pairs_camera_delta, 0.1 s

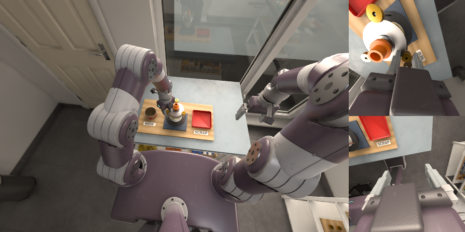R 340 7 588, 0 50 87, 99 10 -6, 94. L -46 -30 805, 1 49 87, -75 58 -32, 33. Base. Head 7 60. Camera 878, 0 -49 -87

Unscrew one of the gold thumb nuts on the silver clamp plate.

R: position x=+0 y=+0 z=+0 | L: position x=+0 y=+0 z=+0 rotation rx=+0.5 ry=+15.1 rz=+27.1 | base forward=+0 left=+0 turn_left=+0.0
